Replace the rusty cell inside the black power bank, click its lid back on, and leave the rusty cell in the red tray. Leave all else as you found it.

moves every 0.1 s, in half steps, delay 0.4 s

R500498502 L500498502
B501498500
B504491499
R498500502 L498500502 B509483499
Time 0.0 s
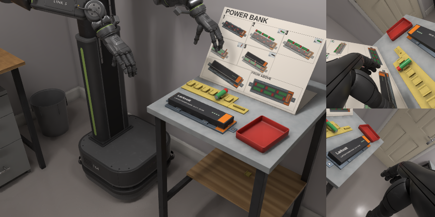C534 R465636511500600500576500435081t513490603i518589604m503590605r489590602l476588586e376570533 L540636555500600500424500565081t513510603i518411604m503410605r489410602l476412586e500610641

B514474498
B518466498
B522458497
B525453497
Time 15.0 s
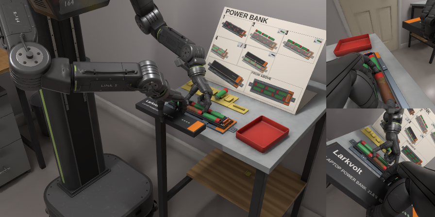C534 R502657472500600500568500573052t511508604i517572605m503572605r490573602l477567591e418596437 L526672501465585461427501568039t514496597i513425598m505464563r492466556l482468550e485625597

Lm500500497l500500498
Li500505500m500500497r500500498l500500498
hold
hold
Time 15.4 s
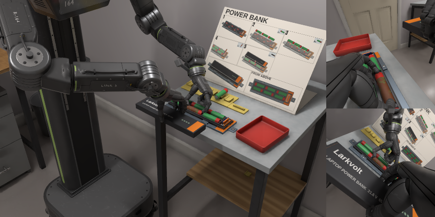C534 R502657472500600500568500573052t512508605i517572605m503572605r489573602l477567591e418596437 L526672501465585461427501568038t514495597i513426597m505464561r492466554l482467549e485625597

L496496503m500499499r500499499l500499499
L496488503
L498476500
L498468500
L498460500t500494499i500506499m500500499r500499498l500500499
L502458500500498500500t500493499i500507499m500500498
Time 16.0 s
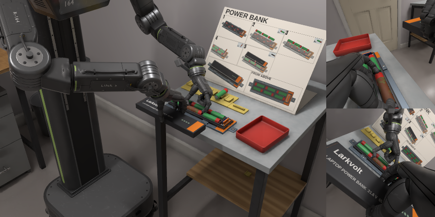C534 R502657472500600500568500573052t512508605i517572605m503572605r489573602l477567591e418596437 L526672501464585461427500568037t514495597i513427597m505463557r492466551l482466546e485625597

L518464486502494498500t501492499i501508499r500500498l500500498
L540472472506490497500m500500498r500499498
L565478453509484496500m500500498l500499498
L584482439513480493500t500492499
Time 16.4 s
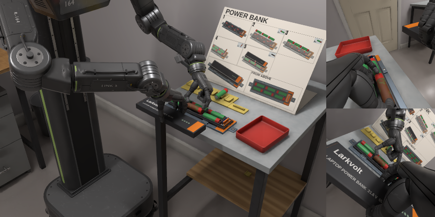C534 R502657472500600500568500573052t512508605i517572605m503572605r489573602l477567591e418596437 L525668501464585462427500568036t513494597i513427597m505463556r492465550l482466546e485625598

L597488431513476493500
L604492428515474491500
L606494425515474491500
L606494425514472489500
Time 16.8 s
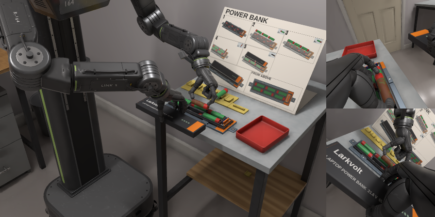C534 R502657472500600500568500573052t512508605i517572605m503572605r489573602l477567591e418596437 L530663499467586462424500565036t513494597i513427597m505463554r492464548l482466544e488625593

L602498428512472490500
L597502431510474490500e551458391
L590508436510476490500e555446400
L583512442510478490500e551440403
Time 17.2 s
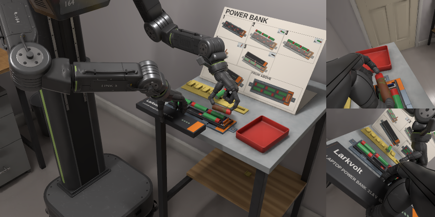C534 R502657472500600500568500573052t512508605i517572605m503572605r489573602l477567591e418596437 L549662486475590465416497553036t513494597i513427597m505463553r492464547l482465543e496625575

L570512452508480490500
L552510464505484493500
L530506478
hold
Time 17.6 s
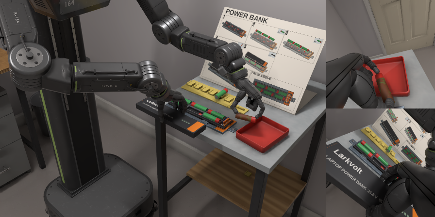C534 R502657472500600500568500573052t512508605i517572605m503572605r489573602l477567591e418596437 L566663474484593468409498541036t513494597i513427597m505463553r492464547l482465543e504619557

hold
hold
hold
L499512504
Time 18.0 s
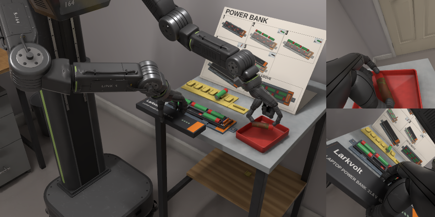C534 R502657472500600500568500573052t512508605i517572605m503572605r489573602l477567591e418596437 L576665468490595471405500532036t513494597i513427597m505463553r492464547l482465543e510611545

L500526508
L500536510502498500500
L500538510
L499530506t501492500i500508499
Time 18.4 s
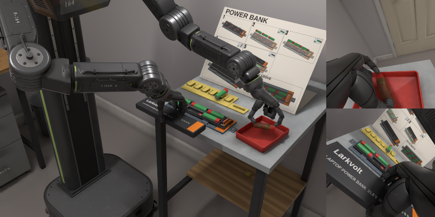C534 R502657472500600500568500573052t512508605i517572605m503572605r489573602l477567591e418596437 L577665467491595471405500531036t513494597i513427597m505463553r492464547l482465543e510610544

L499522504
L496512503
hold
hold
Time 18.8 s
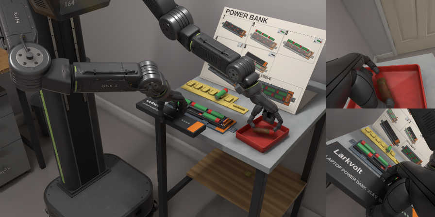C534 R502657472500600500568500573052t512508605i517572605m503572605r489573602l477567591e418596437 L577671468491595471405500530036t513494597i513427597m505463553r492464547l482465543e510609543

hold
L498498502
hold
hold
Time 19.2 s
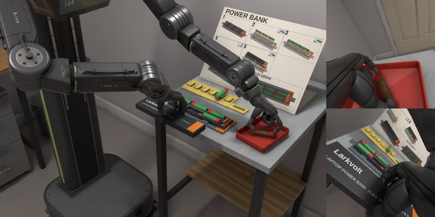C534 R502657472500600500568500573052t512508605i517572605m503572605r489573602l477567591e418596437 L577673468491595471405500530036t514494597i513427597m505463553r492464547l482465543e510608541

hold
hold
hold
hold
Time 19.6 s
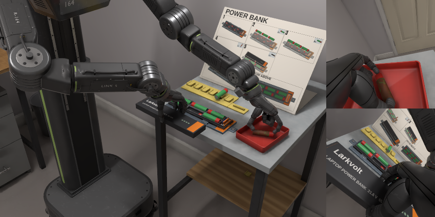C534 R502657472500600500568500573052t512508605i517572605m503572605r489573602l477567591e418596437 L577673468491595471405500530036t514494597i513427597m505463553r492464547l482465543e510608541

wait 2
Lt500496500i500504500
L496500503t500500501i500500501
L496502503t500501501i500499501
Lt500501502i500498503
Lt500503503i500497503
Lt500503504i500496504
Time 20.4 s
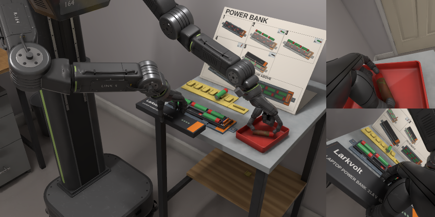C534 R502657472500600500568500573052t512508605i517572605m503572605r489573602l477567591e418596437 L577673468491595471405500530036t514494597i513427597m505463553r492464547l482465543e510608541

hold
Lt498501502i499500502
Lt499500501
Lt498499501
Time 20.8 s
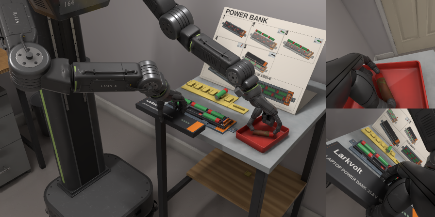C534 R502657472500600500568500573052t512508605i517572605m503572605r489573602l477567591e418596437 L577673468491595471405500530039t515496599i513425600m505463553r492464547l482465543e510608541

L496484503t500499500i500501500
L496466503t499499500i501502500
L492452514500502498500t499499499
L484444536503508495500t500500499i500500499m500500502r500500501l500500501
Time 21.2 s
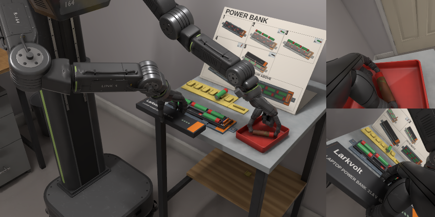C534 R502657472500600500568500573052t512508605i517572605m503572605r489573602l477567591e418596437 L577674468491595471405500530044t514499602i512422603m505463553r492464547l482465543e510608541

L476446555507512495500t501502499m500500505r500503503l501503503
L468452569509514492500t500502499i500498499m500501506r500501503l500501503
L470462567509514494500i500498500m500501506r500503504l500501505
L474470556507512495500t499501500m500500504r500501505
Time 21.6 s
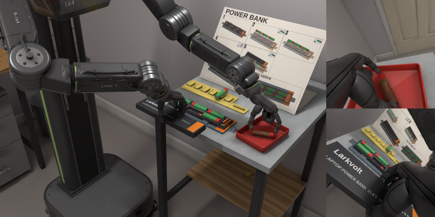C534 R502657472500600500568500573052t512508605i517572605m503572605r489573602l477567591e418596437 L577670469491595471405500530042t513497602i513424603m505463553r492464547l482465543e510610544

L481480538504510497500m500500503l501501503
Ll501501502
hold
hold
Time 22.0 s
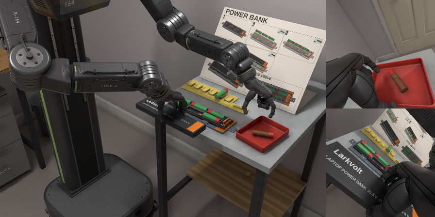C534 R502657472500600500568500573052t512508605i517572605m503572605r489573602l477567591e418596437 L574663477493597475407502536043t513499601i513422602m505463558r492465550l482466546e507617557

Lr500500501
hold
hold
Lt500502500i501498501m500500504
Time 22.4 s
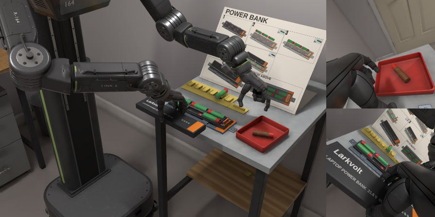C534 R502657472500600500568500573052t512508605i517572605m503572605r489573602l477567591e418596437 L571660483494597478409503541045t513500601i513421602m505464562r492467555l482467550e507619563

Lt500505502i503495503m499497520
Lt501508502i505493503m499479537
Lt501507502i505495502m500451537
Lt500505500i504497500m501451521
Lt500503500i503498500m501470505
Lm501487499
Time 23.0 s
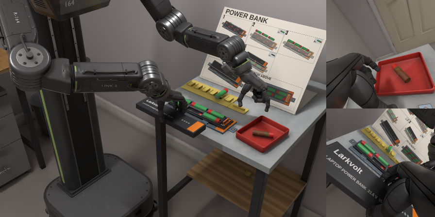C534 R502657472500600500568500573052t512508605i517572605m503572605r489573602l477567591e418596437 L571660483493597478409503541051t512503603i514417604m505463576r492467556l482468550e507619563

Lt500501500i501497499
hold
L498498502t500494501i500503501m500502500
L491498518504504497500t500488501i500510501m500508500
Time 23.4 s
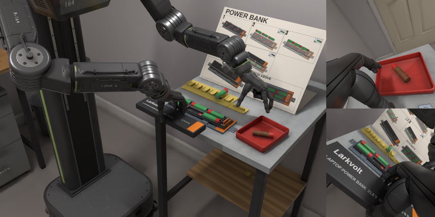C534 R502657472500600500568500573052t512508605i517572605m503572605r489573602l477567591e418596437 L571660483493597478409503541081t513510603i520413605m505414605r492467556l482468550e507619563

L483498540506508497500t500487501i500511501m500512500
L470498567509514494500i500511500m500512500
L462500589511518494500i500510500m500512500
L454500604515522491500t500498499i500510500m500511500
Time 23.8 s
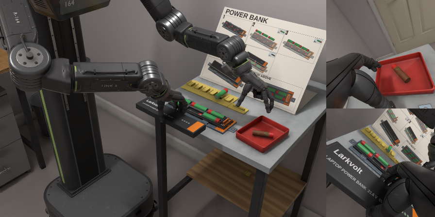C534 R502657472500600500568500573052t512508605i517572605m503572605r489573602l477567591e418596437 L571660483493597478409503541081t513510603i520411604m506411605r492467556l482468550e507619563

L452498613515524493500t500497498i500504500m500505500
L450500613517524493500t500495500i500499500
L452502611515524493500t500497500i500502500m500503500r500499499e491474618
L454506604515524495500t499500500i500501500m500501500r500499500
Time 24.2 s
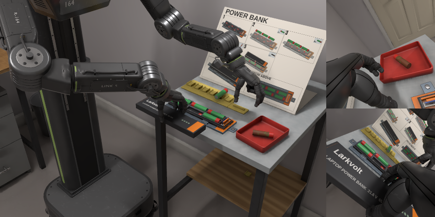C534 R502657472500600500568500573052t512508605i517572605m503572605r489573602l477567591e418596437 L567660492495598482412504547057t513496606i520426606m505425605r492467556l482468550e505620573

L457510598515522495500t500497500i500503500m500502500
L464514580512518498500
L471514562510514498500t500500499i500500499
L481510540t500496499i500503499m500503499r500500499
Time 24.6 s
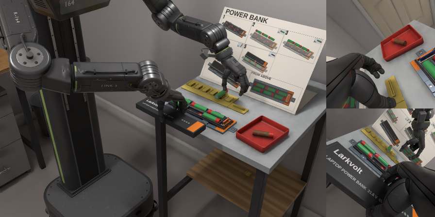C534 R502657472500600500568500573052t512508605i517572605m503572605r489573602l477567591e418596437 L559660513499600493420503559048t513492605i520431606m505432605r492466555l482468550e502619593

Lt500498500i500500499m499500500r500501500
L495502507502502500500i500499500m500499500
hold
hold
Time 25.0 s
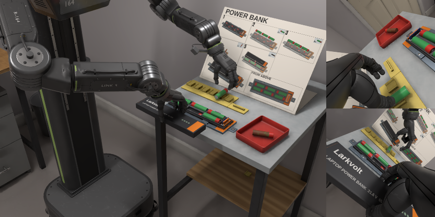C534 R502657472500600500568500573052t512508605i517572605m503572605r489573602l477567591e418596437 L553662526500600499426501567045t513490604i520433605m505433605r492466556l482468550e500614607

hold
L497520505t500496500i500504500m500504500
L497542507500498502500t500495500i500505500m500505500
L497554507m500505500
L496546503t500495500i500504500m500505500
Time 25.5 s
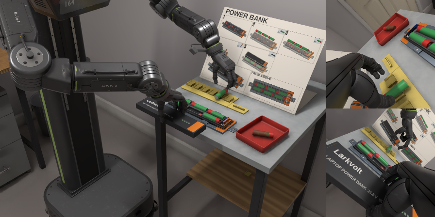C534 R502657472500600500568500573052t512508605i517572605m503572605r489573602l477567591e418596437 L553663528500600500427500568043t513488605i520433605m505433605r492467556l482468550e500613610

L496530503t500496500i500504500m500505500
Lt500496500i500504500m500505500
L498504500t500495500i500504500m500505500
Lt500495500i500504500m500505500
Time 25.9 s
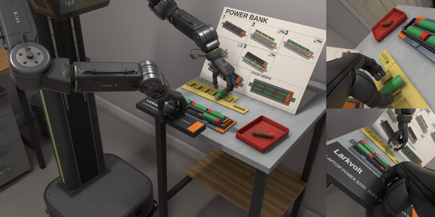C534 R502657472500600500568500573052t512508605i517572605m503572605r489573602l477567591e418596437 L553668528500600500426499568035t513484605i520437605m505437605r492467556l482468550e499614609

Lt499495500i500504500m500505500
Lt499495500i500504500m500505500
Lt500495500i500504500m500505500
Lt500500499i500504501m500500499
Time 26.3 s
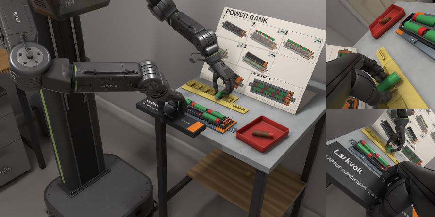C534 R502657472500600500568500573052t512508605i517572605m503572605r489573602l477567591e418596437 L552672529499600500426499568023t513478605i520442605m505444605r492467556l482468550e498615608

Lt500500499i500504500m500499499
Lt500496499i499500500m500502499
Lt501490498i499501499m500505499r500499499
Lt501486496i499503498m500507498r500500498l500500498
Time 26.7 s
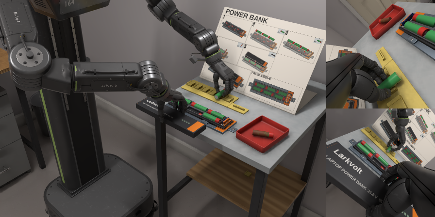C534 R502657472500600500568500573052t512508605i517572605m503572605r489573602l477567591e418596437 L553672528499600500426499568015t513475605i520446605m505448606r492467556l482468550e498615608

Lt501485496i499506498m499507498r500500497
Lt501487496m499508497l501500498
Lr500500498l501500498
Lr500500498
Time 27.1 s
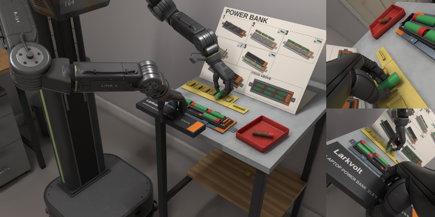C534 R502657472500600500568500573052t512508605i517572605m503572605r489573602l477567591e418596437 L553672528499600500426499568014t513475605i520447606m506448605r492466555l482468550e498615608

L498496500
L498490500r499500498l500500498
L498478500
L498466500r500500498l500500498
L493462497500506498500
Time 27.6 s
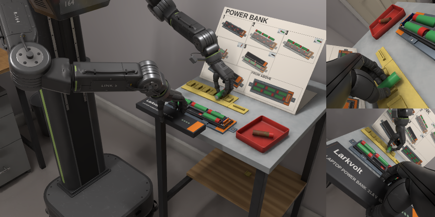C534 R502657472500600500568500573052t512508605i517572605m503572605r489573602l477567591e418596437 L553672528499600500426499568013t513473604i519448605m505448605r492467552l483467547e498615608

L486466490498518498500
L476472480498534498500t500488497r500499499l500499499
L468476471498550498500
L463478464498562498500
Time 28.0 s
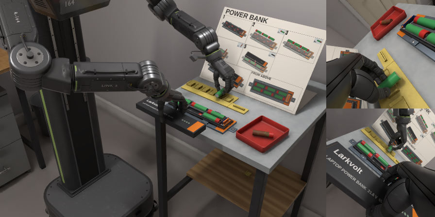C534 R502657472500600500568500573052t512508605i517572605m503572605r489573602l477567591e418596437 L553670528499600500426499568012t513473604i519448605m505448605r492467550l482467545e498614609

L458484461498568498500
L456490459498570498500t500487496r499499499l500499499
L456494459499570496500
L456496459499570496500
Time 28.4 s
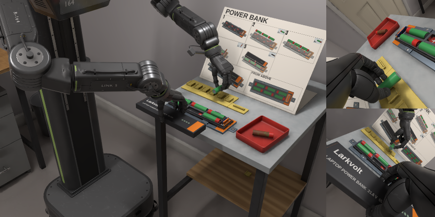C534 R502657472500600500568500573052t512508605i517572605m503572605r489573602l477567591e418596437 L550665526500600500435500576013t513473605i519448605m505449605r492466549l482467544e502611611

L456498459497570496500
L458498459497572496500
L457496457499572496500r500499499l500499500
L455496457499572496500
